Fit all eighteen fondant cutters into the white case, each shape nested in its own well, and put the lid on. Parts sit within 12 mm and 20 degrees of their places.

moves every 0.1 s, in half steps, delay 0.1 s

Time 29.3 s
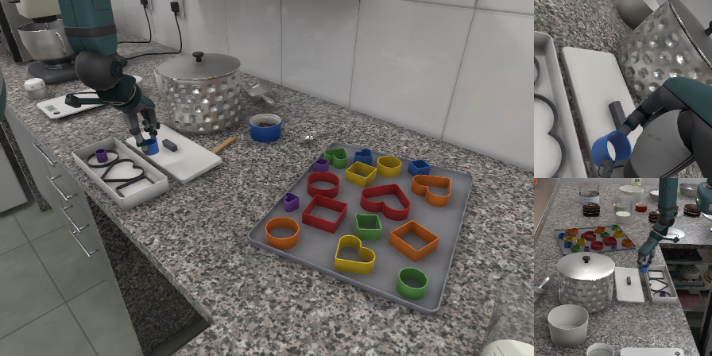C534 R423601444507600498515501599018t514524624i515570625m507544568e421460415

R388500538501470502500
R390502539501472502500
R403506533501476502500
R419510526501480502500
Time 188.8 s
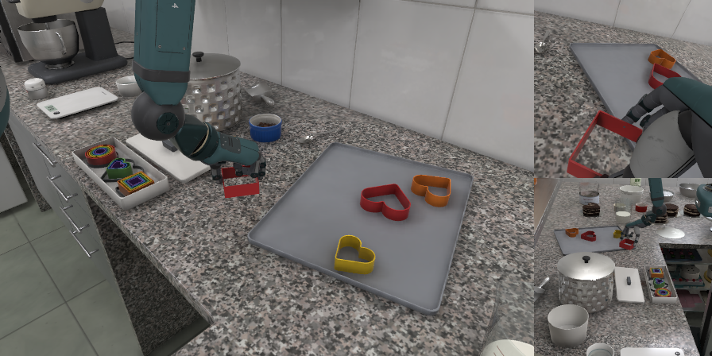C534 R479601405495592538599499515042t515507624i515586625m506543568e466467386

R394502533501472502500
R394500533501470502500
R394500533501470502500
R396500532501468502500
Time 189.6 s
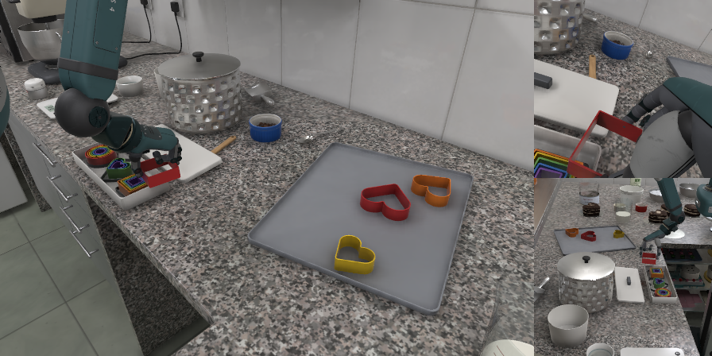C534 R435601417479592532583500555042t515507624i515586625m506543568e441472411

R446518516501482502500
R463522510500488500500
R479516507500492500500
hold
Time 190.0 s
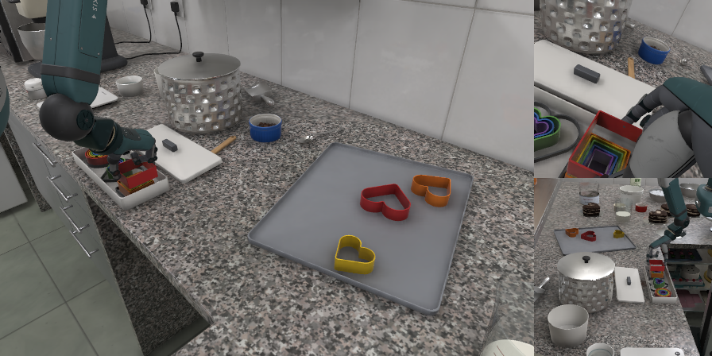C534 R423605421474592529575500566042t515507624i515586625m506543568e430476417

hold
hold
R502502499502504504500
R502506499502506505500
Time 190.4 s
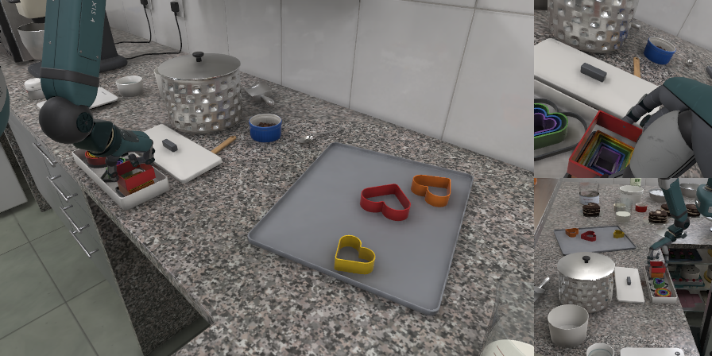C534 R422605421474592528574500567042t515507624i515586625m506543568e429477418

R502514499
R501520497501502502500
R502518499
R502514499
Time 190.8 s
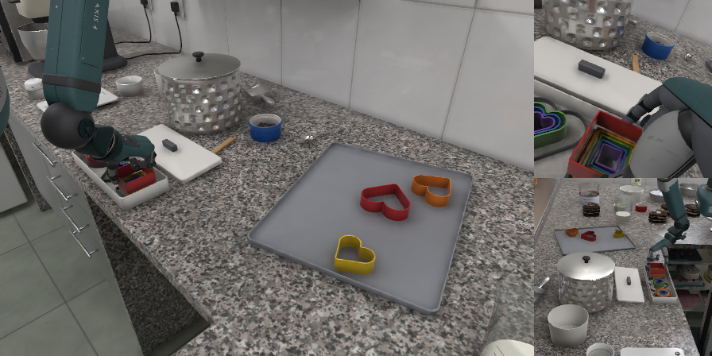C534 R422608421473591530576501565042t515507624i515586625m506543568e430481418

R502512499
R502514499
R502514499500500500500
R502514499
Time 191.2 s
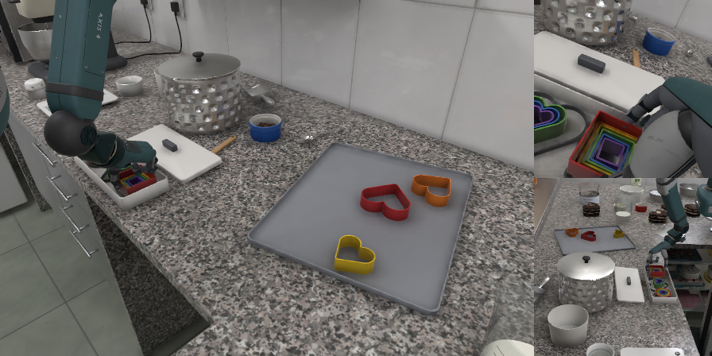C534 R423611421473591531576501565042t515507624i515586625m506543568e430484419

R500512500
R500510500
R500506500
hold
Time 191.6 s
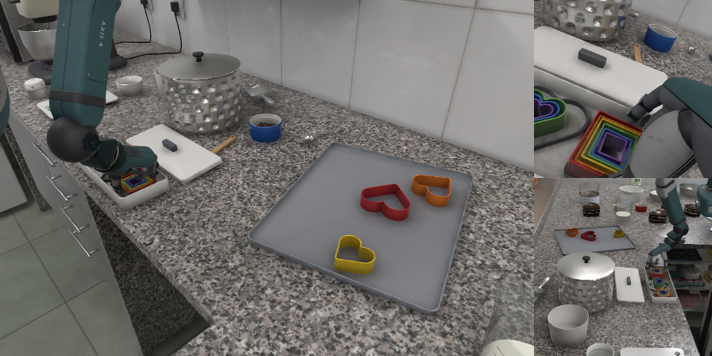C534 R423614421473591530576501565042t515507624i515586625m506543568e431487419

hold
Rt501503500i500497500
Rt500501500i500499500
Rt500499500i500501500
Rt500497500i500503500
Rt500497500i500504500
Ri500503500
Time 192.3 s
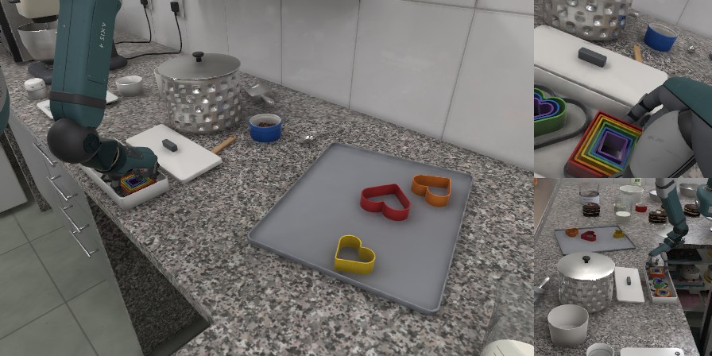C534 R423614421473591530576501565045t515505624i515588625m506543568e431487419

R502496499m500500502
R502472499
R504448498500502500500t500499500m500500502
R525450487499508498500m500500503
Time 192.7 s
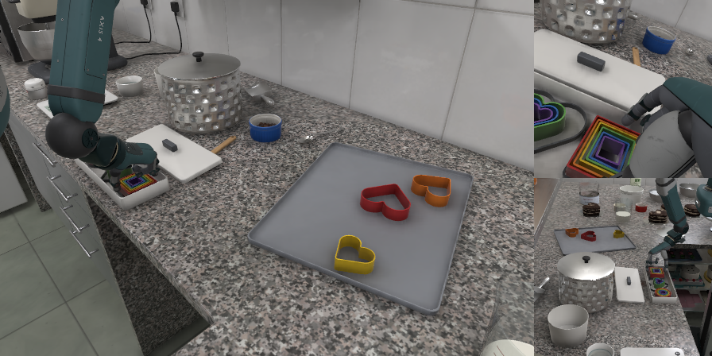C534 R423610421473591531576501565048t515504624i515590625m506543570e431485419

R548464471498514496500t500497500i500502500m500500503
R572480461497522497500m500500503
R586490452496528495500
R592496447494530496500
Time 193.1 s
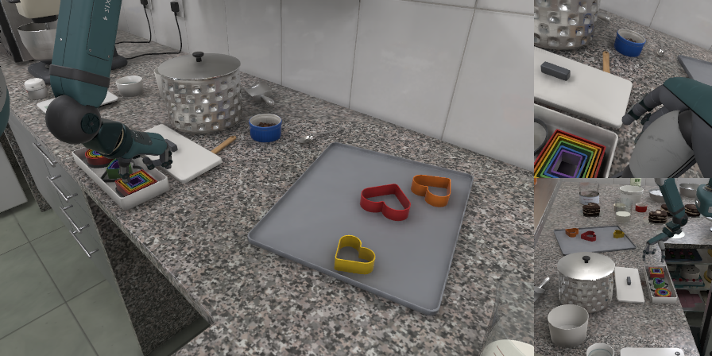C534 R434603415479592532584501554051t515502624i515592625m506543573e439476413

R594498446494530496500m500500501
R597500447494530496500
R596500445494528496500
R596498445494528496500
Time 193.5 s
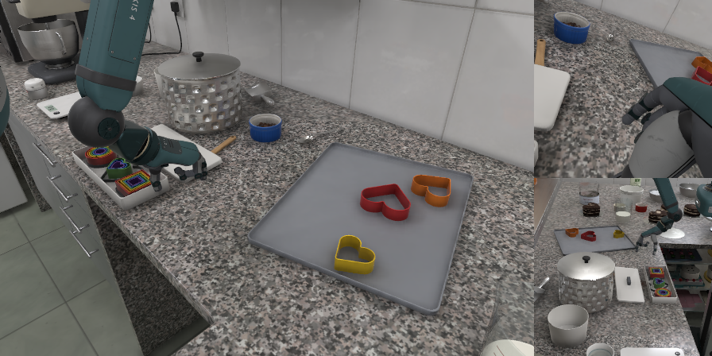C534 R454603404488594532594500535051t515501624i515592625m506543574e457473399

R598498445494526496500
R598500445492524497500
R596500445493522499500
R596498445493522499500
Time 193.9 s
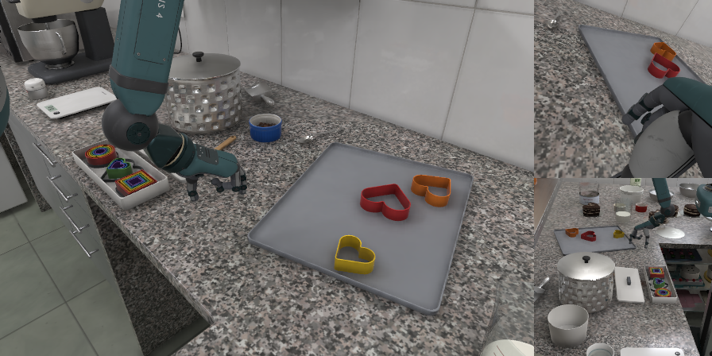C534 R474603393495596529598500517051t515501624i515592625m506543574e468469384

R598498445493520499500
R597500443493518499500
R598500445493516499500
R596498445493514499500
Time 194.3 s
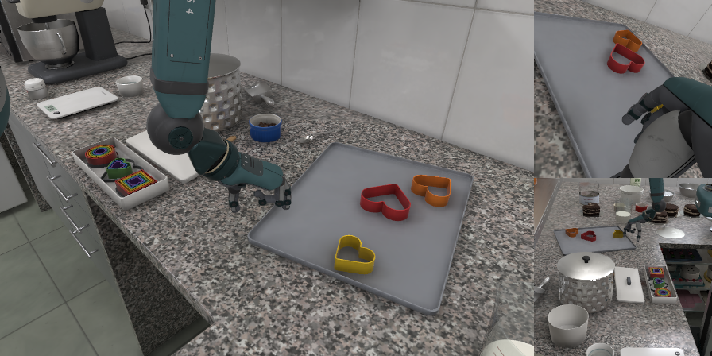C534 R495603382499597525600500503051t515501624i515592625m506543574e474466369

R596498445493512499500
R595500444493510499500
R595500444493510499500
R589504449494508501500
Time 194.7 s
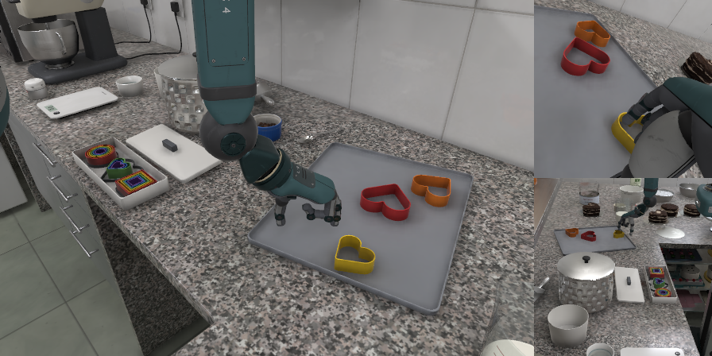C534 R515603371501598521600500495051t515501624i515592625m506543574e477465358

R580510455496506500500
R560518464496504500500
R542524472
R521518484497502499500
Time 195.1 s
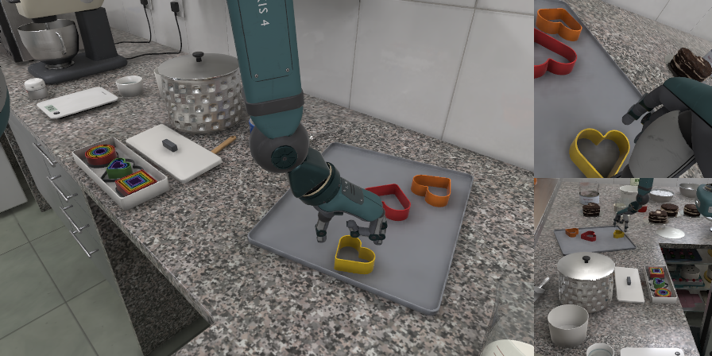C534 R530606363501599517600500491051t515501624i515592625m506543574e480468351

hold
hold
R500500500500500500500
R500500500
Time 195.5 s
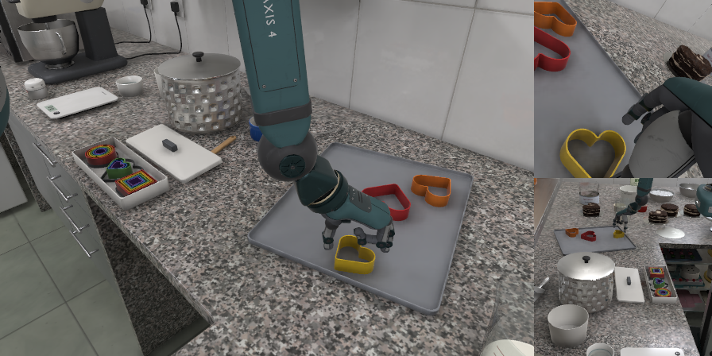C534 R532608362502599517600500490051t515501624i515592625m506543574e481471349

R500502500
R500510500
R500520500t500502500i500499500
R500526500t500505500i500496500m500500498
R500524500t500501500i500499500m500501500
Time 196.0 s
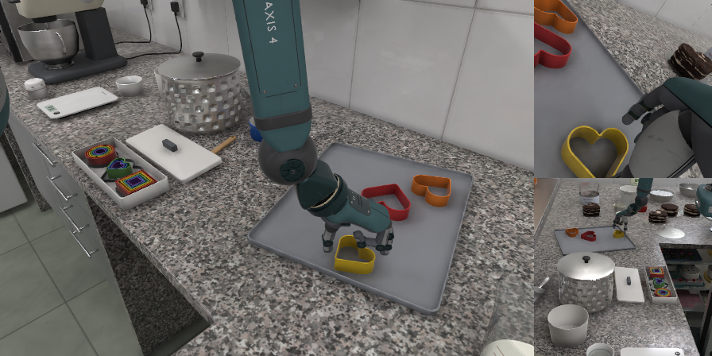C534 R532610362501599517600500490051t515501624i515592625m506543574e482473350

R498516501t500505500i500495500m500500499
Rt499500500i499500500m500500501
R500500500i500501500
Rt500505500i500495500
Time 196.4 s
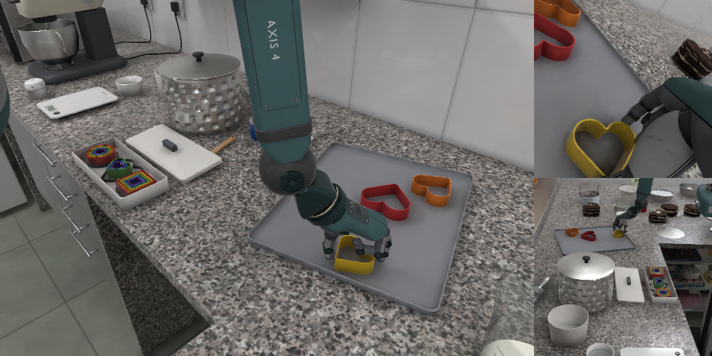C534 R531613362501599517600500490046t515505624i515588625m506544574e483476350

Ri500495500
hold
Rt500501500i500499500
Rt500503500i501496500m500500498
Rm500500497
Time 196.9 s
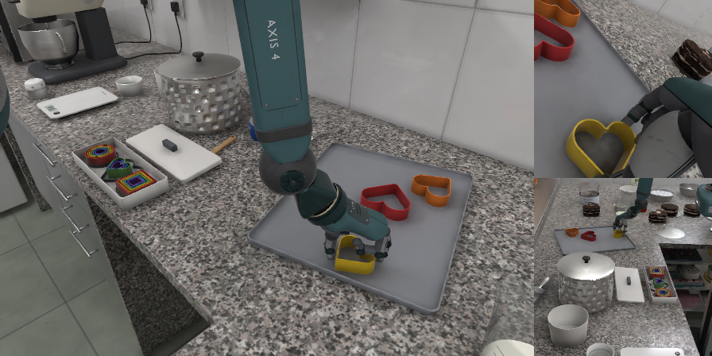C534 R532613362501599517600500490041t515508624i515586625m506544574e483476350

Rt500504500m500500497
Ri500496500m500500497
Rt500504500m500500497
R499500498502502499500
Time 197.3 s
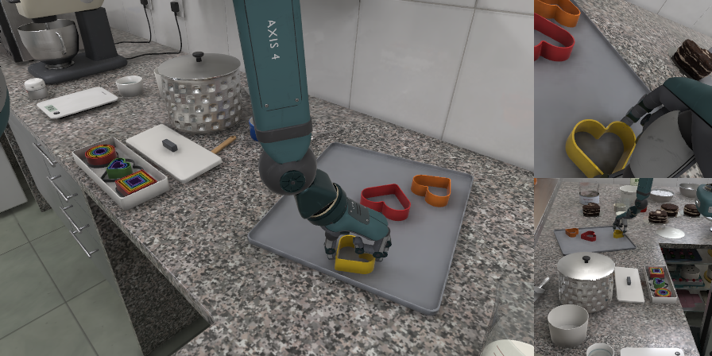C534 R532613362501599517600500490041t515508624i515585625m506544570e483476350

R498502496512516497500
R498504495524532496500
R498504495532540492500
R496504495533540490500
